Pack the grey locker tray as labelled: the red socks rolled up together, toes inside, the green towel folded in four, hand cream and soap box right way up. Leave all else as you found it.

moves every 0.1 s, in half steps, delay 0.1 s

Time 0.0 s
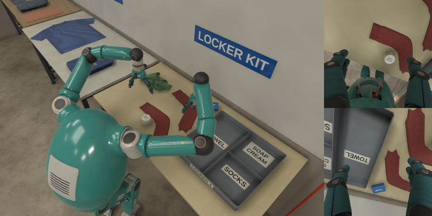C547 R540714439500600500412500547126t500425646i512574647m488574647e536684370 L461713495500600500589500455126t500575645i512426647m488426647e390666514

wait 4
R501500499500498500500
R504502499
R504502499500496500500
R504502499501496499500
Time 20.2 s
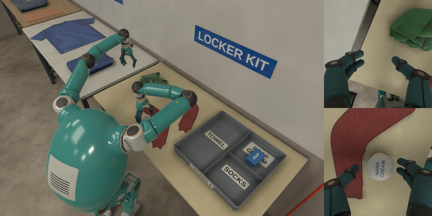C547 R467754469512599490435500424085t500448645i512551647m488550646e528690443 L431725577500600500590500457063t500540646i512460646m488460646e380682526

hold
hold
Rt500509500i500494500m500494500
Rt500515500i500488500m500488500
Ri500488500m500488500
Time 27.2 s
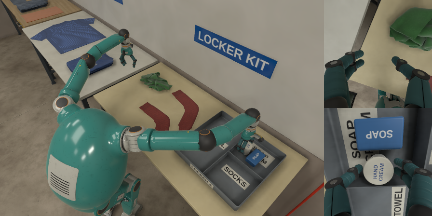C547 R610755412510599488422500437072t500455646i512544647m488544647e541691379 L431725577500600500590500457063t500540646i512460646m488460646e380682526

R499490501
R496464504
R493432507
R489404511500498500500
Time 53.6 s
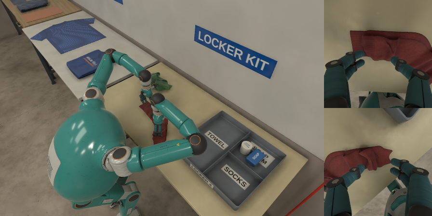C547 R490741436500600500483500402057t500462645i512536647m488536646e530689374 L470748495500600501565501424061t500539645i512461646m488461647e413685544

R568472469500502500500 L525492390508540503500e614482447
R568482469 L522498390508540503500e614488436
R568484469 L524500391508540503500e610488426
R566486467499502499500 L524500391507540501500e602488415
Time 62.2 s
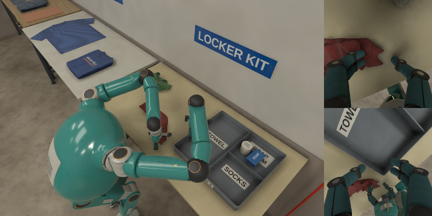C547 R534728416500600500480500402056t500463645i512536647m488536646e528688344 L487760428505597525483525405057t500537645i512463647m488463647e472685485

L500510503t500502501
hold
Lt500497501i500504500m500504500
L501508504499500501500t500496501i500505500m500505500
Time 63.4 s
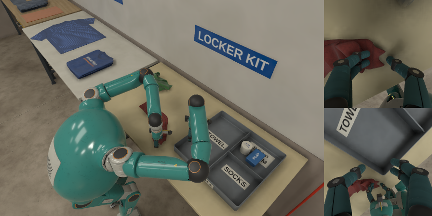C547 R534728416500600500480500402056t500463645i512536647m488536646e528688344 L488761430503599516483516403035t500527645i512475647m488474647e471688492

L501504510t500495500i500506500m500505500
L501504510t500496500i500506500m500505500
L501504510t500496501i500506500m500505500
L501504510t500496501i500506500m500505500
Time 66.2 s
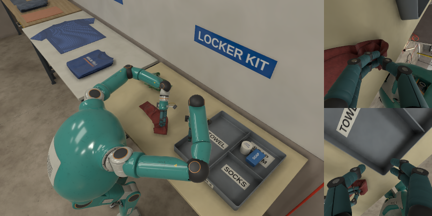C547 R534729416500600500480500402056t500463645i512536647m488536646e528688344 L492755457489576436487436425000t500507646i512497648m488496646e438712537

hold
L503480520503500500500t500477485i500520488m500517490
L506462534508500500500t500497495i500499496m500497497
L503460511528500494500t500522500i500481499m500475500e516442490
L494472477548500491500t500529501i500467500m500468501e542424469
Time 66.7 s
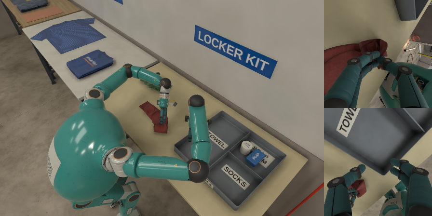C547 R534729416500600500480500402056t500463645i512536647m488536646e528688344 L493751461489578439487438423000t500507645i512496647m488496646e437709537

Re497492497 L490482453561500490500t500532502i500467501m500468502e558420448
L489488446562500489500t500517500i500480500m500483500e571422429
L489492443561500487500e575420411
L489500443561500490500t500501500m500499500
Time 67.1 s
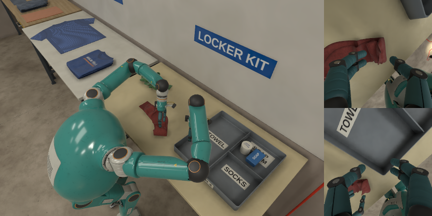C547 R534728416500600500480500402056t500463645i512536647m488536646e527687344 L492746453496597474483474405056t500537646i512465647m488464647e449693527

L489496443558500490500
L490496448552500490500
L491500460541500493500
L494500475527500496500
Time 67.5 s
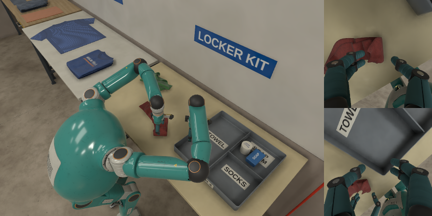C547 R534728416500600500480500402056t500463645i512536647m488536646e527687344 L490746443503599517483517403059t500538646i512463646m488463647e464679503

L497500489513500496500
L500500497504500499500
hold
L500500500
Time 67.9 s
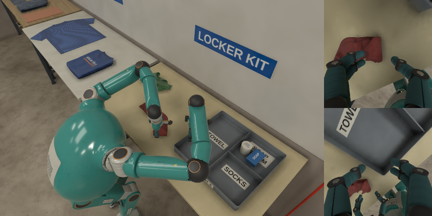C547 R534729416500600500480500402056t500463645i512536647m488536646e527687344 L489745440506595530484530406059t500538646i512463646m488463647e467677493

L499502501t500496500i500504500m500504500
L497514503500500500500t500495500i500505500m500505500
L494528506503500500500t500495500i500505500m500505500
L493540510506500500500t500495500i500505500m500505500
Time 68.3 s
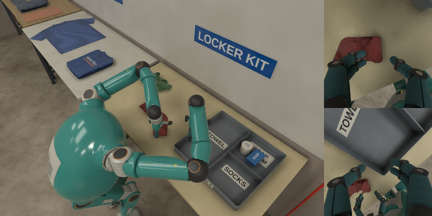C547 R534729416500600500480500402056t500463645i512536647m488536646e527687344 L489747440505595530484530406052t500535646i512466647m488466647e467677493

L493546513504500499500t500495500i500505500m500505500
L497544511503500500500t500495500i500505500m500506500
L500538508t500495500i500505500m500506500
L501530507t500495500i500505500m500506500
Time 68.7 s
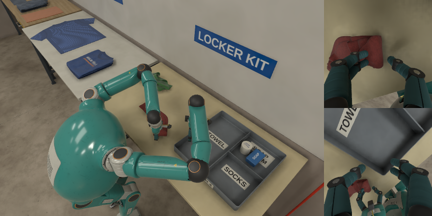C547 R534729416500600500480500402056t500463645i512536647m488536646e527687344 L488757442505594533484533407041t500530646i512471647m488472647e468682493

L501520507t500494500i500505500m500506500
L501510507t500494500i500505500m500506500
L501506507t500495500i500505500m500506500
L500506508t500495500i500505500m500506500
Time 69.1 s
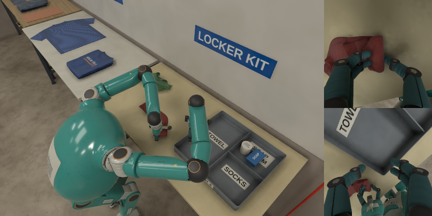C547 R534728416500600500480500402056t500463645i512536647m488536646e527687344 L488760444505594533484533407027t500522645i512477647m488478647e469684494

L501506510t500496500i500505500m500506500
L503504508t500496500i500505500m500506499
L501504507t500497501i500505500m500506500
L501504507t500497501i500505500m500506500
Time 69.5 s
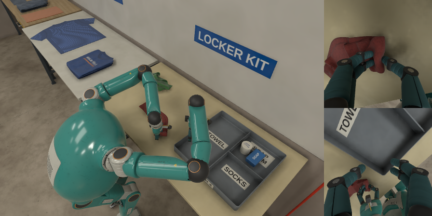C547 R534729416500600500480500402056t500463645i512536647m488536646e527687344 L488761445505594533483533407015t500516645i512482647m488485647e469685496

L501504507t500497501i500505500m500505500
Lt500496500i500505500m500506499
Lt500495500i500505500m500506499
L500504503t500495500i500505500m500506500
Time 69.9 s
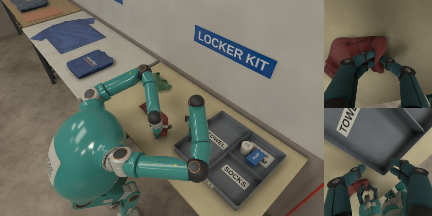C547 R534729416500600500480500402056t500463645i512536647m488536646e527687344 L488761446506594533483533407007t500512646i512487647m488489647e468685496

Lt500495500i500506500
Lt500494499i500506499m500501499
L501502501497500500500t500499499i500507499
L501492507487498501500i500508499
L501480513477496503500t500493497i500506498m500506498
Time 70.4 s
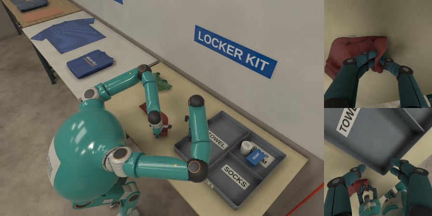C547 R534729416500600500480500402056t500463645i512536647m488536646e527687344 L488761446506594532483533407004t500510647i512490648m488489647e468685497

L501470521466494506500t500481491i500512493m500514494e458496579
L503464528458494506500t500472485i500518489m500521490
L504466538455494506500t500471482i500521488m500523489
L504474547453494507500
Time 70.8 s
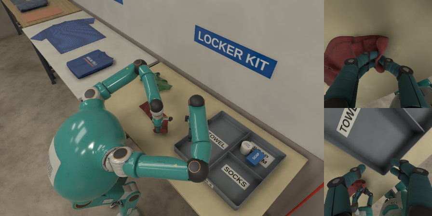C547 R534728416500600500480500402056t500463645i512536647m488536646e527687344 L489755450502600510487510401000t500509646i512493646m488491646e460685512

L506480551453494507500
L506488554455494506500
L506498551455494503500
L504508547455494503500
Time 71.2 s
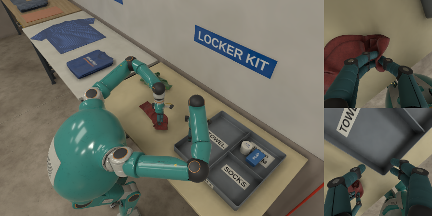C547 R534729416500600500480500402056t500463645i512536647m488536646e527687344 L489751460498597476491476403000t500508646i512494646m488492646e443693532

L503514540455494503500
L503518528458494503500
L501518518465494501500
L501514513475496503500
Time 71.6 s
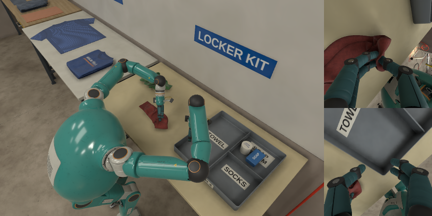C547 R534729416500600500480500402056t500463645i512536647m488536646e527687344 L490753468498584445496445416000t500508646i512494646m488493646e429704541

L500508506487498501500
Le494498503
hold
hold
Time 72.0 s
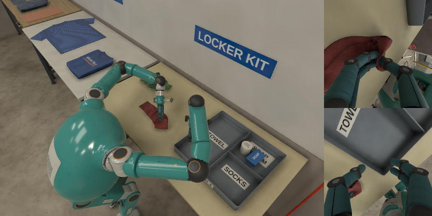C547 R534729416500600500480500402056t500463645i512536647m488536646e527687344 L490755469499577436498436423000t500508646i512494646m488493646e426708543

L503478520t500473483i500519490m500519490
L504460535508502500500t500485491i500507495m500508495
L503462517530504499500t500511499i500485501m500486501
L503472486549504496500t500529500i500473501m500476501
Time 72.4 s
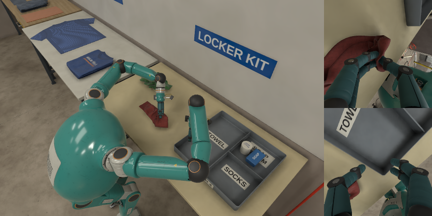C547 R534728416500600500480500402056t500463645i512536647m488536646e527687344 L490751473499578438498438422000t500508645i512494646m488492646e425705543

L503482463559506494500t500533500i500472501m500472501
L504488456562506494500t500525500i500476500m500476500
L503494455562506494500t500510500i500487500m500487500e588432426
L501496453561504496500i500494500
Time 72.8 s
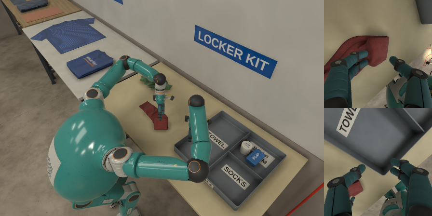C547 R534729416500600500480500402056t500463645i512536647m488536646e527687344 L491746468500596473493474404054t500538645i512467647m488466647e438693535

L500496452559504494500
L501498456555506496500
L501498467542504497500
L500498477527502499500
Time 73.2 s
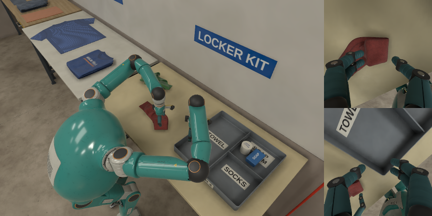C547 R534729416500600500480500402056t500463645i512536647m488536646e527687344 L492746459503599517489517402062t500540646i512461647m488461647e456680515

L499500490513502499500
L500500497
hold
hold
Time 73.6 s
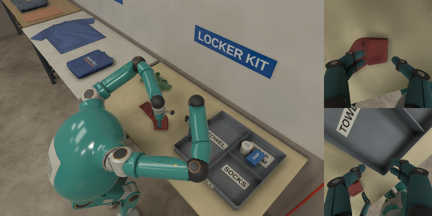C547 R534729416500600500480500402056t500463645i512536647m488536646e527687344 L492745457504595529488530405062t500540646i512461647m488461647e461678507

L492514497t500496500i500504500m500504500
L486530494t500495500i500505500m500505500
L483542494t500495500i500505500
L484546499t500495500i500505500m500505500
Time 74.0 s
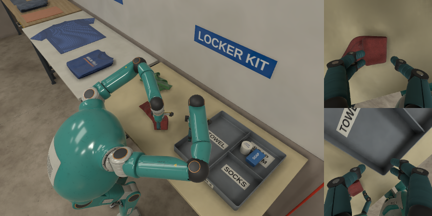C547 R534729416500600500480500402056t500463645i512536647m488536646e527687344 L490749456504596529488530405056t500537646i512464647m488464647e461679507

L492546503t500495500i500505500m500505500
L497540506t500495500i500505500m500505500
L500530506t500495500i500505500m500505500
L501518507t500495500i500505500m500506500
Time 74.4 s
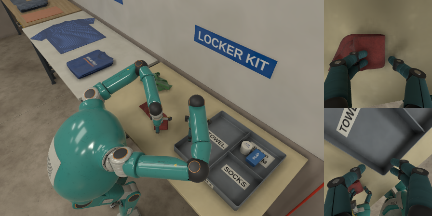C547 R534729416500600500480500402056t500463645i512536647m488536646e527687344 L488759456504596529488529405045t500531646i512469647m488469647e463685508

L501510507t500495500i500505500m500506500
L501506510t500495500i500505500m500506500
L501506510t500495500i500505500m500506500
L501506510t500495500i500505500m500506500
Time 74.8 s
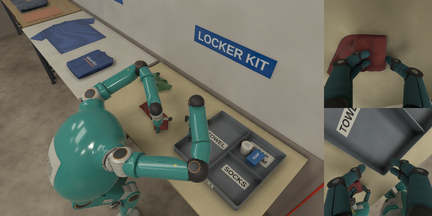C547 R534728416500600500480500402056t500463645i512536647m488536646e527687344 L489760458504596529488529405032t500525645i512475647m488476647e462686509

L500506508t500496500i500505500m500506500
L500506508t500496501i500505500m500506500
L500506508t500496501i500505500m500506500
L501506507t500496501i500505500m500506500
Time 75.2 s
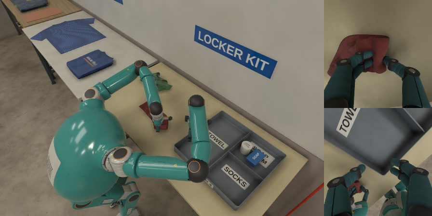C547 R534729416500600500480500402056t500463645i512536647m488536646e527687344 L489761459504596529488529405020t500519645i512481647m488482647e462687510

L501506507t500496500i500505500m500506499
Lt500495500i500505500m500507499
Lt500495500i500505500m500507499
Li500505500
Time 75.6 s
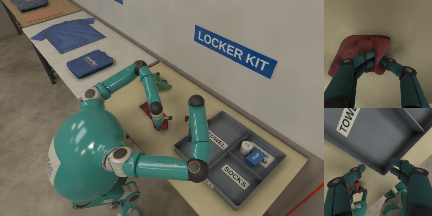C547 R534729416500600500480500402056t500463645i512536647m488536646e527687344 L489761460504596529488529405010t500513645i512486647m488487647e461687511

Lt500495500i500506500m500506500
L500502503499498501500t500495500i500506500m500501500
L500492506490492501500t500494499i500507499m500501499
L497482511480484500500t500498499i500508499e470494538
L494470520470476501500t500499499i500508499e452490557
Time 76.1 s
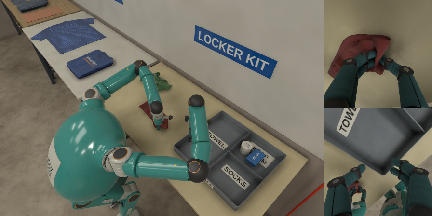C547 R534729416500600500480500402056t500463645i512536647m488536646e527687344 L489760461503596527490527404005t500511647i512490648m488487648e460687512

L493462527463472500500i500508499e435500574
L490462535462470499500t500497499i500506499e422508581
L487468544463470497500t500486494i500510495m500510496e414506575
L485476550463470494500t500476487i500517490m500518492
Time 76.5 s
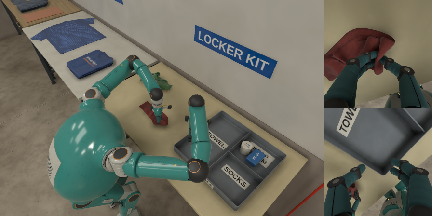C547 R534728416500600500480500402056t500463645i512536647m488536646e527687344 L487753466501600503510503401005t500513647i512494648m488487647e447686527

L483484551463472492500t500469481i500523486m500523489
L483490554462472490500t500470482
L483498554463470489500
L482506550465470487500
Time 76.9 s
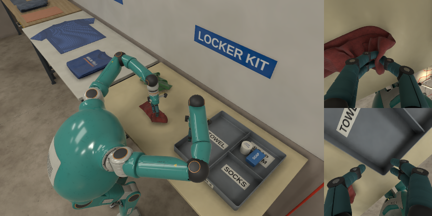C547 R534729416500600500480500402056t500463645i512536647m488536646e527687344 L484749476509597476530475408001t500511646i512494647m488492646e425690541

L485512544466470486500
L489518534466470483500
L492520525469472480500m500518491
L493518518476478484500
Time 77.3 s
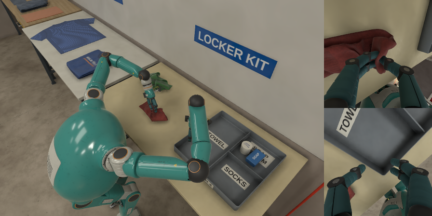C547 R534729416500600500480500402056t500463645i512536647m488536646e527687344 L481751485527586456545449427000t500511646i512495646m488492645e401694547

L494514511483484489500
L499508504492490494500
hold
L500500500
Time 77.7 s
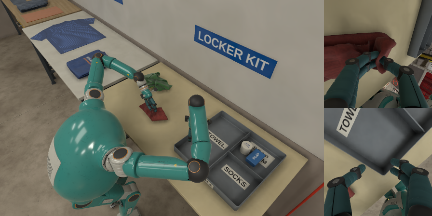C547 R534729416500600500480500402056t500463645i512536647m488536646e527687344 L480754488541577450548436440000t500510646i512495646m488493645e390694547

hold
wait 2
L493482518t500472483i500521489m500517492
L490464533504502504500t500487492i500506496m500503497
L503462520520502517500t500514500i500480501m500480502
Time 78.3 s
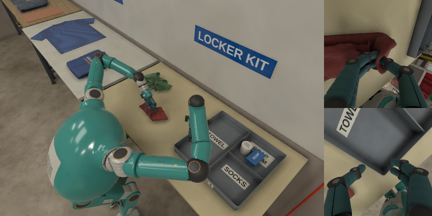C547 R534729416500600500480500402056t500463645i512536647m488536646e527687344 L479753489541577450548436440000t500510646i512495646m488493645e388694547

L520472494538504530500t500531500i500471501m500467502e592486501
L532482476547502535500t500536500i500463500m500466501e639482491
L535488467550502535500t500525500i500474499m500477500e654476476
L534494463550502535500t500510499i500486499m500490499
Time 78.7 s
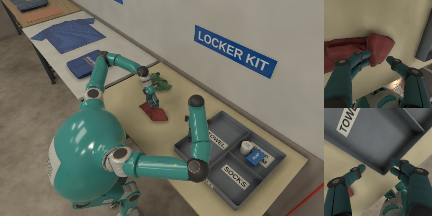C547 R534729416500600500480500402056t500463645i512536647m488536646e527687344 L482747490524592469556461427049t500534646i512470648m488466647e404690546

L532496462548502534500
L532498462545502534500i500499500
L531498466542502531500
L524498473533502524500
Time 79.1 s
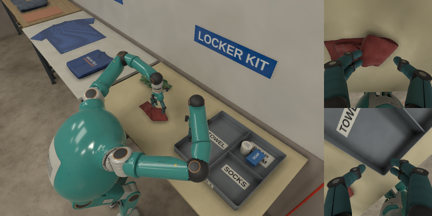C547 R534729416500600500480500402056t500463645i512536647m488536646e528687344 L489746483498600503560503420071t500544645i512457647m488457646e437685534

L516500482521502516500
L506502492510500507500
hold
hold
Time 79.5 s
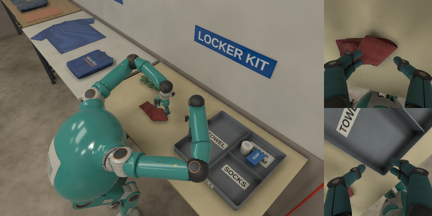C547 R534729416500600500480500402056t500463645i512536647m488536646e527687344 L492745479485597520558525422071t500544645i512457647m488457646e451683522

hold
L500514492500512500500t500496500i500504500m500504500
L499528484500524500500t500495500i500505500m500505500
L496542482500528500500t500495500i500505500m500505500
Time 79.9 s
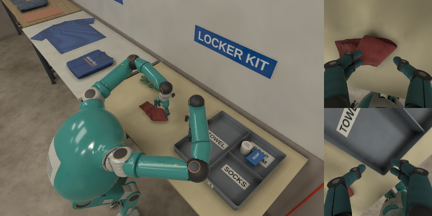C547 R534729416500600500480500402056t500463645i512536647m488536646e527687344 L492747478487597521553525419068t500543645i512458647m488458646e451684522

L496548484500526500500t500495500i500505500m500505500e511516494
L497546494500516500500t500495500i500505500m500505500
L497538503t500495500i500505500m500505500
L496530507t500495500i500505500m500505500
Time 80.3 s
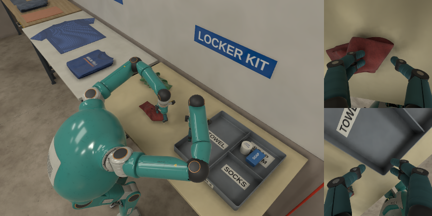C547 R534729416500600500480500402056t500463645i512536647m488536646e527687344 L491757476490597523540525412056t500537645i512464647m488464646e453688521

L497520508t500495500i500505500m500505500
L499510507t500495500i500505500m500505500
L497506506t500495500i500505500m500505500
L496506507t500495500i500505500m500505500
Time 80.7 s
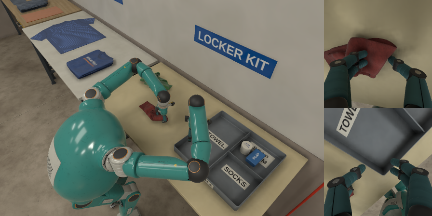C547 R534729416500600500480500402056t500463645i512536647m488536646e527687344 L491760477490597523540525412045t500531645i512469647m488469646e453690522

L496506507t500496500i500505500m500505500
L497506508t500496500i500505500m500504500
L497506508t500496500i500505500m500504500
L497506508t500496500i500505500m500504500
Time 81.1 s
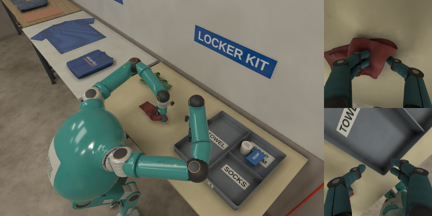C547 R534729416500600500480500402056t500463645i512536647m488536646e527687344 L490760479490597523540525412035t500526645i512475647m488474646e452690524

L497506508t500496500i500505500m500504500
L496506507t500496500i500505500m500503501
L497506506t500496500i500504500m500503501
Lt500496500i500504500m500503501
